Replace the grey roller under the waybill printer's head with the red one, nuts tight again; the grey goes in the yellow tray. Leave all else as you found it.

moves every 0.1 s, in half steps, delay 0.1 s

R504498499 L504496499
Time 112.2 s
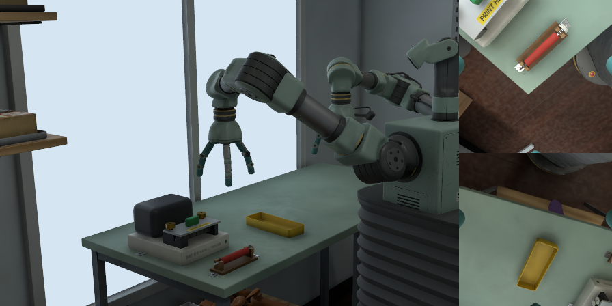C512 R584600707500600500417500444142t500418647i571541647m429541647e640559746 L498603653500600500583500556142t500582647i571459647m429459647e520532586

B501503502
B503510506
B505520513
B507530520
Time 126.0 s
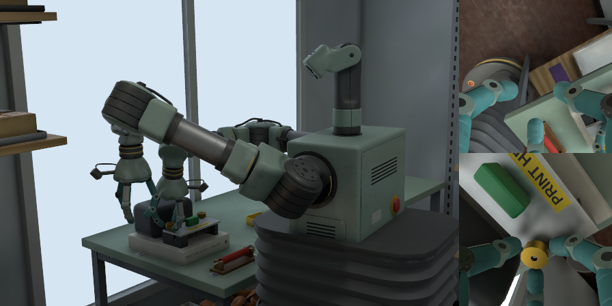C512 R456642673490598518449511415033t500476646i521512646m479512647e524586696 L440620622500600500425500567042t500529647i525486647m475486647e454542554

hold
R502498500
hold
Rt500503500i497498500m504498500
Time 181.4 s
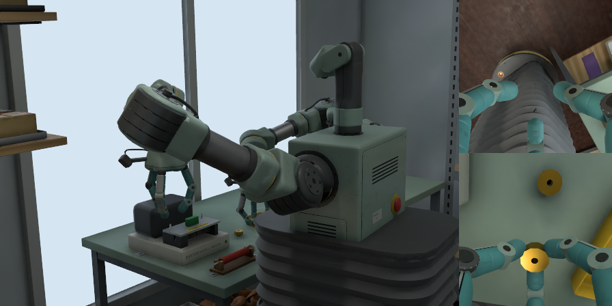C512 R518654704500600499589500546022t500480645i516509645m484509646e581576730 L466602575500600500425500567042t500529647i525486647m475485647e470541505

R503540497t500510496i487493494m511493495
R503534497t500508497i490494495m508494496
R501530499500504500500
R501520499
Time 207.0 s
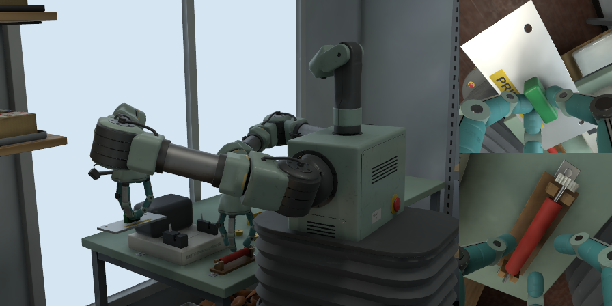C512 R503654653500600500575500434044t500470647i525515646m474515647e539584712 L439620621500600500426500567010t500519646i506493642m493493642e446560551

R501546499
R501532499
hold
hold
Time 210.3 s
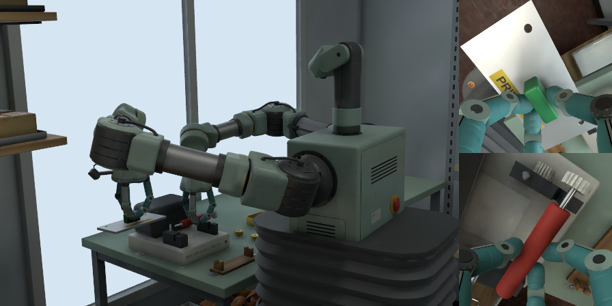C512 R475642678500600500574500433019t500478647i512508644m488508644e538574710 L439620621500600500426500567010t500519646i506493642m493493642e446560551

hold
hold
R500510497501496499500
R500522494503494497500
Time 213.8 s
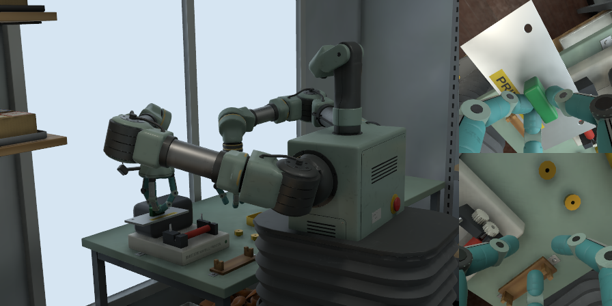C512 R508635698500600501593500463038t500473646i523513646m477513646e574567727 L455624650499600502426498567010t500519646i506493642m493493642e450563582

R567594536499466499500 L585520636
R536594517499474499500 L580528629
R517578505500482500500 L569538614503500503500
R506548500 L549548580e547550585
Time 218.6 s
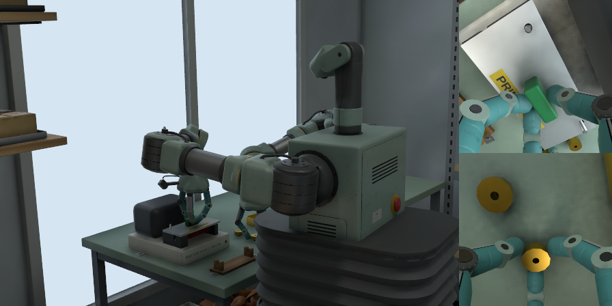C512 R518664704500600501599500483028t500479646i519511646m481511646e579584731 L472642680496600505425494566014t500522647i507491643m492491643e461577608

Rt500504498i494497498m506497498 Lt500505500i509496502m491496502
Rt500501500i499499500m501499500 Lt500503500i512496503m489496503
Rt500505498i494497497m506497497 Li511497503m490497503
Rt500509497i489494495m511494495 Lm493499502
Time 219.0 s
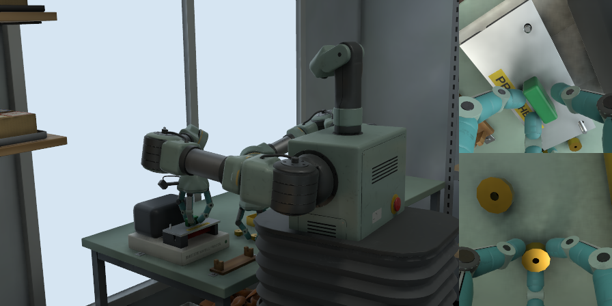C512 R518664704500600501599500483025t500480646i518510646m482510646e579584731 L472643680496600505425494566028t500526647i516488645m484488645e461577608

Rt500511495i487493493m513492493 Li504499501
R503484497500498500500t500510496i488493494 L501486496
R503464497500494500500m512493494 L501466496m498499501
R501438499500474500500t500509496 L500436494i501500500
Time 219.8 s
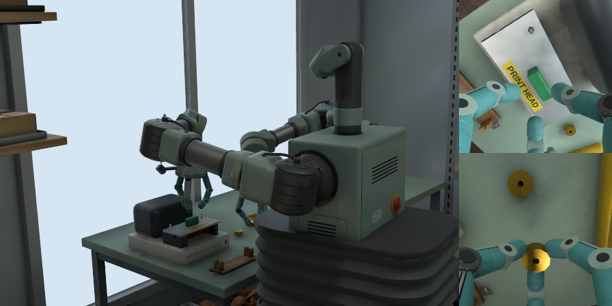C512 R518649704500600500597500525022t500481646i517510645m483510646e581573730 L470628676496600505425494566036t500526647i522487646m478487647e460567604

R486388495500358500500 L426466371
R466404493501354499500e472424477 L421476361496502496500
R444424490501352499500 L419480360
R419450488501352499500 L421482358
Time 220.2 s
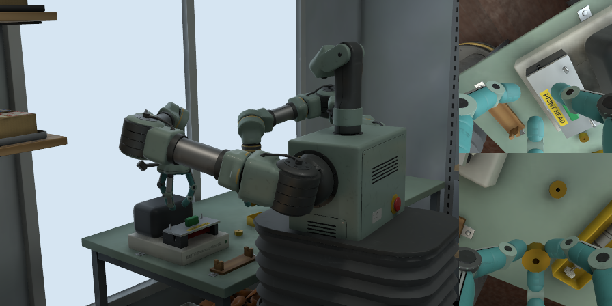C512 R514634703500600500552500585022t500481646i517510645m484510646e579561727 L458624656498600503426496567036t500526647i522487646m478487647e451563584

R394470485500352500500 L421482358496500499500
R379484482500352500500 L422482362494500497500
R370492480500352500500 L424484366
R374498481500360500500 L435484382
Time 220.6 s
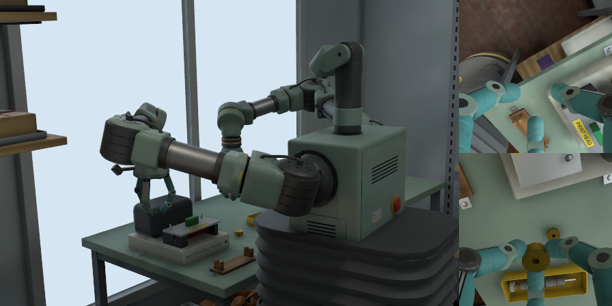C512 R499630702500600500485500599022t500481646i517510645m484510646e568558723 L447621637499600502426498567036t500526647i522487646m478487647e447562568

R387504482500370500500 L447488404497500497500
R410508480499390501500 L466490434
R438514482500416503500
R464516486500444503500
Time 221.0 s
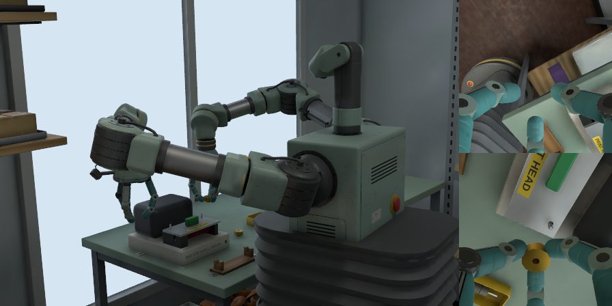C512 R480632698501600500423501564022t500481646i517510645m484510646e548558713 L439620621500600500426500567036t500526647i522487646m478487647e446561551

R483510492 L501496496
R494504497500486500500
hold
R501498499500498500500
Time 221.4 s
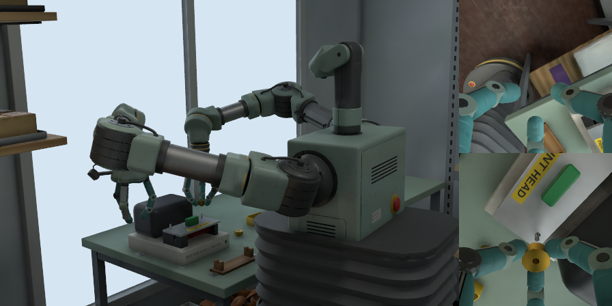C512 R478633697500600500415500553022t500481646i517510645m484510646e546560712 L438620621500600500426500567036t500526647i522487646m478487647e446561551

hold
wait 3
R506496500 L506498503
hold
L504498504
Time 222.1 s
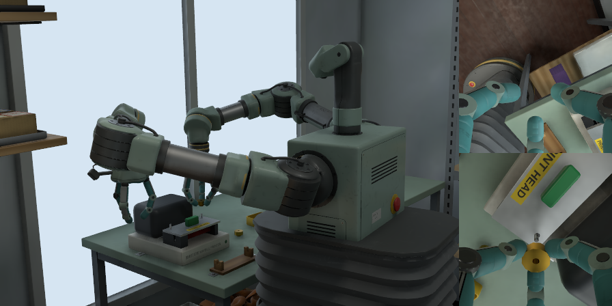C512 R478633697500600500415500552022t500481646i517510645m484510646e546560712 L438620621500600500426500567036t500526647i522487646m478487647e446561551

R504498501
hold
L503496500
Ri488494495m511492495
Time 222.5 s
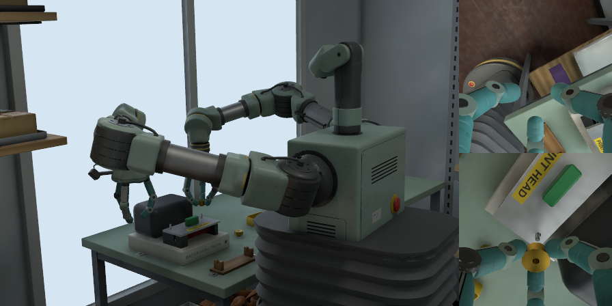C512 R478633697500600500415500552022t500481646i517510645m484510646e546560712 L439620622500600500426500567036t500526647i522487646m478487647e446561551

hold
R501510499
R500524497
R497532497
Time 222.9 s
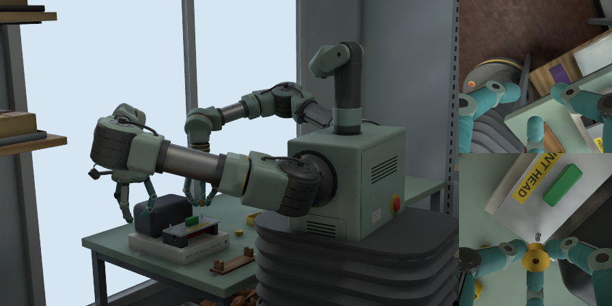C512 R478635697500600500415500552022t500481646i516510646m483509646e546561712 L439620622500600500426500567036t500526647i522487646m478487647e446561551

R499530499
R501524499
R503520497
hold
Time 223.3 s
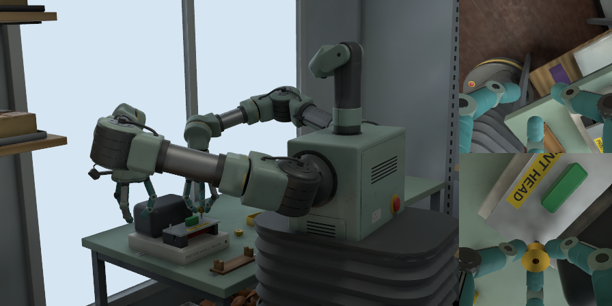C512 R477640697500600500415500553022t500481646i516510646m483509646e545563712 L439620622500600500426500567036t500526647i522487646m478487647e446561551

R503506500m512493493
hold
hold
hold
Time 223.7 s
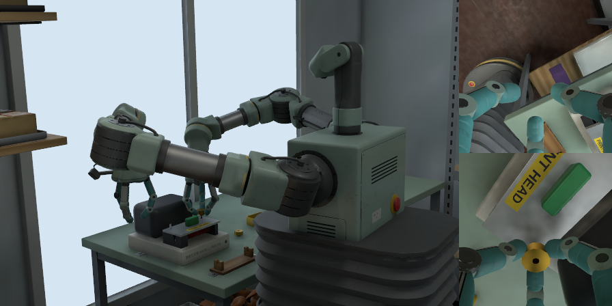C512 R477641697500600500415500552022t500481646i516510646m483509646e545564713 L439620622500600500426500567036t500526647i522487646m478487647e446561551

R504500498
R504504498
R503508497m511494495
R501510499501508501500
R501506499502546504500
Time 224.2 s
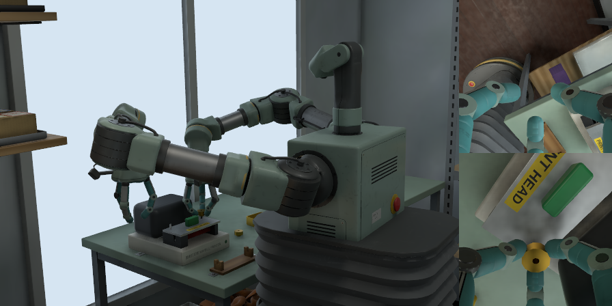C512 R478642697500600500415500553022t500481646i516510646m483510646e544565713 L439620622500600500426500567036t500526647i522487646m478487647e446561551

R504502498502592510500
R506498497501622520500i490494495e525522523
R507498498500632530500
R507498498497636533500
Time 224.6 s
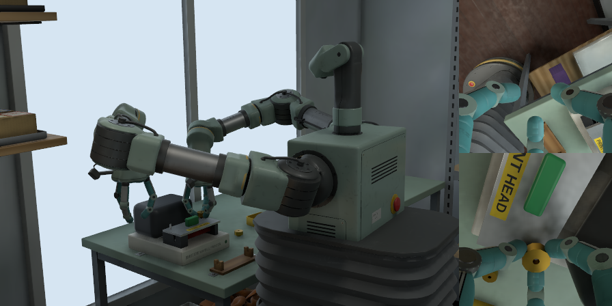C512 R478643697494600502447495584022t500482646i517510646m483510646e548567716 L439620622500600500426500567036t500526647i522487646m478487647e446561551

R507498498492644533500
R504498498484650526500t500507497i488494494m509492495
R501498499477654522500
R501498499474654517500i486495493m508492496
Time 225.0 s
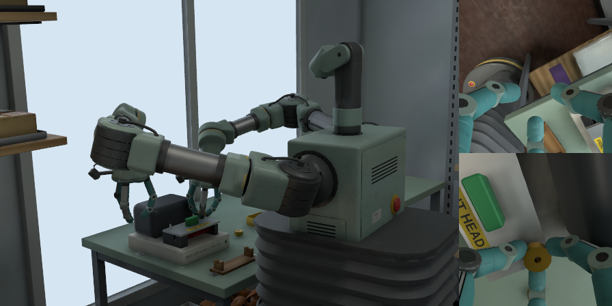C512 R478643697483598507511495599022t500482645i518509647m485511645e552570719 L439620622500600500426500567036t500526647i522487646m478487647e446561551

R501496499471654514500
R501496499471654514500
R503496500471656514500t500507497i488497495m505494498
R503498500471656514500
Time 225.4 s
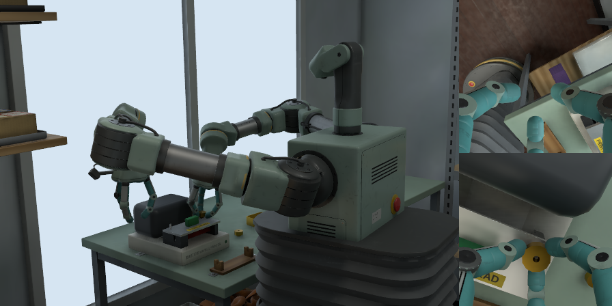C512 R478643697481598508581511558022t500481646i518509646m485510645e553574720 L439620622500600500426500567036t500526647i522487646m478487647e446561551

R503498500471654514500i489497495
R503498500470654516500t500509496i488496495m508494497
R501498499470654516500i489496495m508494496
R501498499468654514500t500510496m509494496
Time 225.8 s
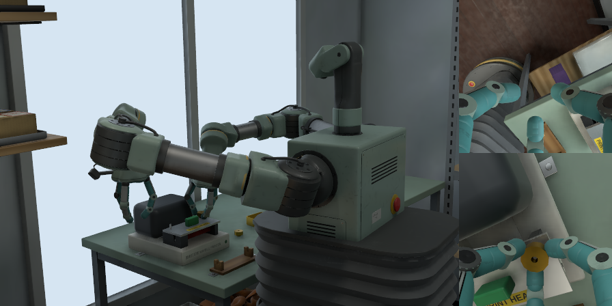C512 R478643697481598508592521467023t500480646i516509646m483509646e554581721 L439620622500600500426500567036t500526647i522487646m478487647e446561551

R501498499469654513500
R501498499469654513500
R501498499469654513500
R501498499469654513500t500509496i492496497
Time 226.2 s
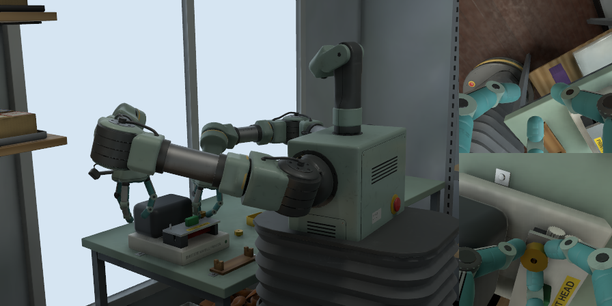C512 R478643697481598508545516412023t500481646i516509645m483509646e553586721 L439620622500600500426500567036t500526647i522487646m478487647e446561551

R501498499471654514500t500510495i491496496m511493494
R501498499471654514500
R501498499471654514500t500509496
R501498499468654514500i490495496
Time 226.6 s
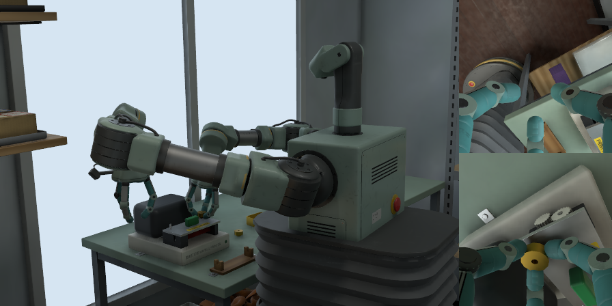C512 R478643697481598508464501407022t500481646i516510645m482510647e553592721 L439620622500600500426500567036t500526647i522487646m478487647e446561551

R501498499468654514500
R501498499468654514500
R501498499471654514500e489560482
R501498499476626511500e486560479
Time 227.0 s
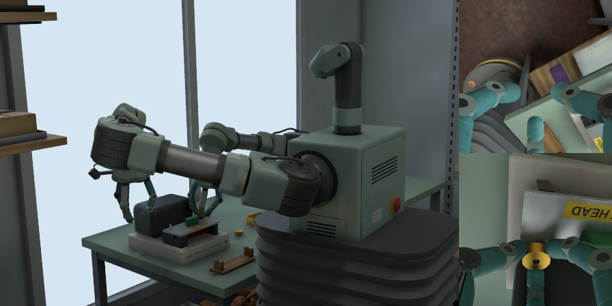C512 R478642697481598508408485465023t500482645i517510646m483510647e553599720 L439620622500600500426500567036t500526647i522487646m478487647e446561551

R501498499485582508500
hold
hold
Rt500507497i488495494
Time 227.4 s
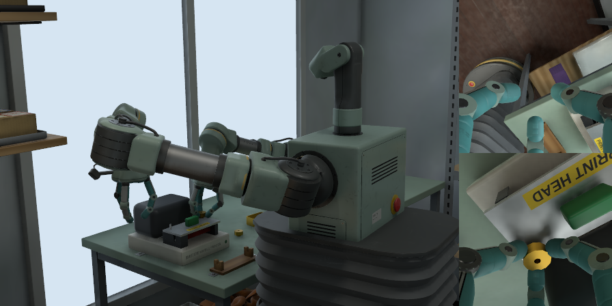C512 R478642697481598508404480520023t500482645i517510646m483511646e551606717 L439620622500600500426500567036t500526647i522487646m478487647e446561551

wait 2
Rt500503499i494497498m505496498
Rt500499500i501500500m499500500
Rt500498500i502501500m499501500
Rt500497500i503502500m498501500
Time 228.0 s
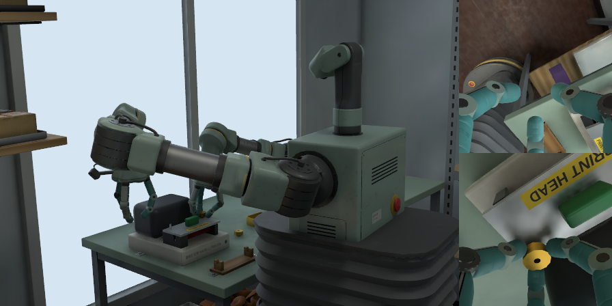C512 R478642697481598508405479522026t500480645i519511647m482511647e551607717 L439620622500600500426500567036t500526647i522487646m478487647e446561551

hold
Ri501501500
R503494497506472497500m499501500
R504486498514428494500m498501500
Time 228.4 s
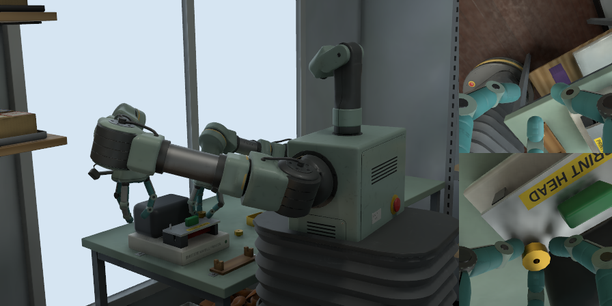C512 R478643697481598508405479521029t500478645i520512646m481512647e551607717 L439620622500600500426500567036t500526647i522487646m478487647e446561551

R504482498522388490500t500498501i501500500
R504486498526364489500m499500500
R504492498528356487500t500498501
R503496500529352489500
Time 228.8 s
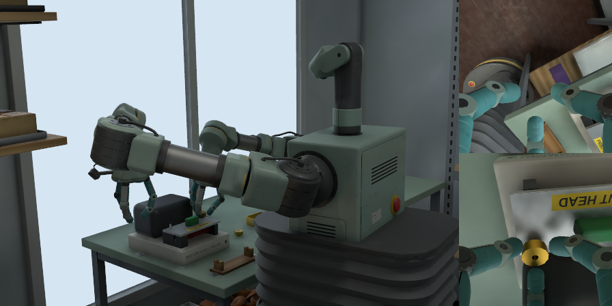C512 R478641697481598508412486455032t500477646i521512646m479512647e552599719 L439620622500600500426500567036t500526647i522487646m478487647e446561551

R503496500529352489500
R503496500529352489500t500499500
R503496500531352487500
R503496500531350487500
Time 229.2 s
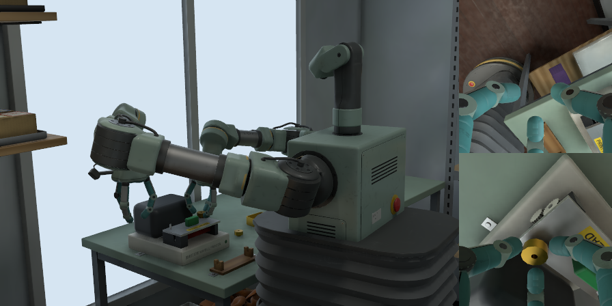C512 R478641697480598508462500407033t500476646i521512647m479512647e553594721 L439620622500600500426500567036t500526647i522487646m478487647e446561551

R503496500529350486500
R503498500529350486500
R501498499528352487500
R501498499529352489500
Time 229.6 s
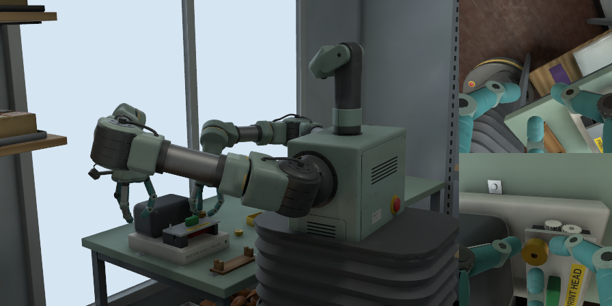C512 R478641697481598508550517415033t500476646i521512647m479512647e554585721 L439620622500600500426500567036t500526647i522487646m478487647e446561551

R501496499529352489500
R504496498529350489500
R504498498529350489500
R503498500529350489500
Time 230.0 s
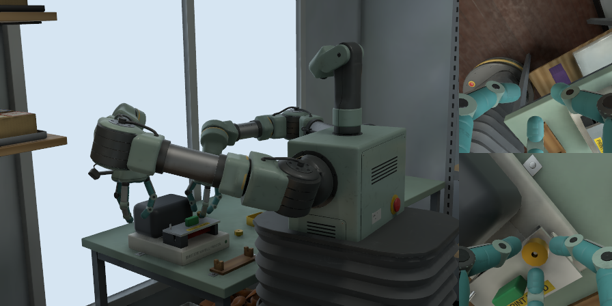C512 R478641697481598508596521481033t500476646i521512647m479512647e554579721 L439620622500600500426500567036t500526647i522487646m478487647e446561551

R503498500529350489500
R501496499531350487500
R501496499531352487500
R501496499531352487500
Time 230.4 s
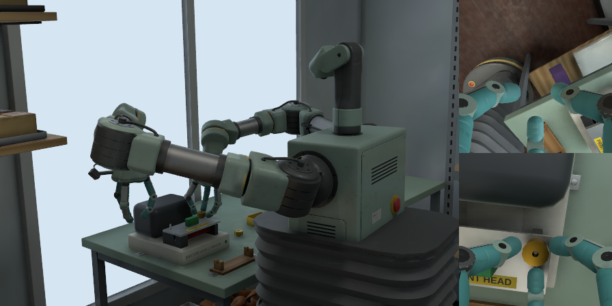C512 R478641697481598508580511559033t500476646i521512647m479512647e554574720 L439620622500600500426500567036t500526647i522487646m478487647e446561551

R503498500529352489500
R503498500529350489500
R503498500529350489500
R503496500531350487500
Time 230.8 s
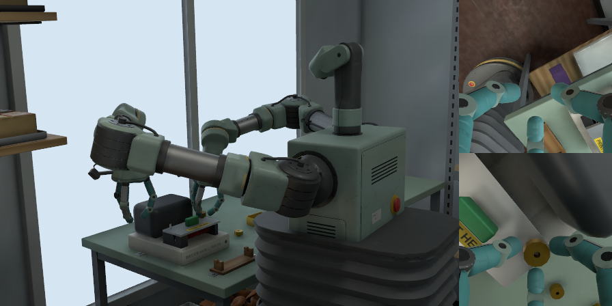C512 R478641697480598508513495599033t500476646i521512647m479512647e553569719 L439620622500600500426500567036t500526647i522487646m478487647e446561551

R503500500531350487500
R501502499531350487500
R500508500531350487500
R500508500528352487500
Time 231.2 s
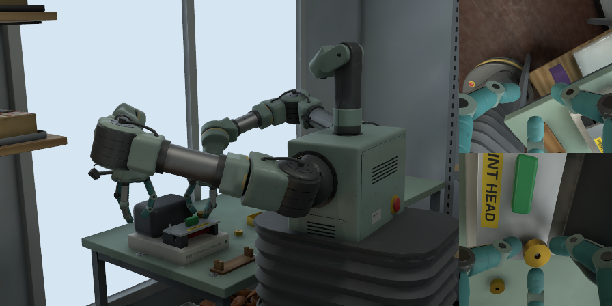C512 R478641697480598508437481575033t500476646i521512647m479512647e553565718 L439620622500600500426500567036t500526647i522487646m478487647e446561551

R501508501524380489500
R500504500514422494500
hold
hold
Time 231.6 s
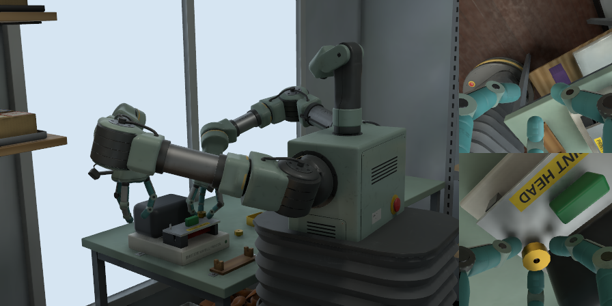C512 R478642697481598508408479533033t500476646i521512647m479512647e552564717 L439620622500600500426500567036t500526647i522487646m478487647e446561551

hold
Rt500499501
Ri499500500m501499500
Rt500504501i496498500m504497500
hold
Rt500501500i499499500m502499500
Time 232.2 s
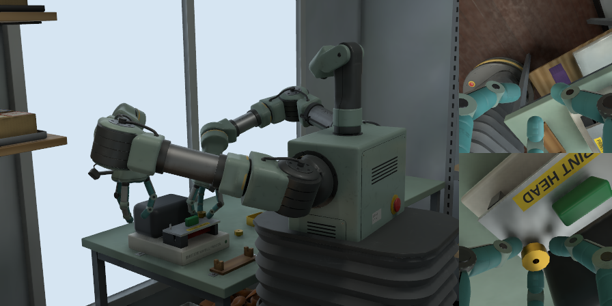C512 R478642697481598507407479530030t500477647i520512647m480511647e552564717 L439620622500600500426500567036t500526647i522487646m478487647e446561551

Rt500503498i496497498m505497497
R503500500496528502500t500506497i492495496m510494495
R503498500486572506500t500509496i489494494m512493494
R504496498478612510500t500508497e499526507
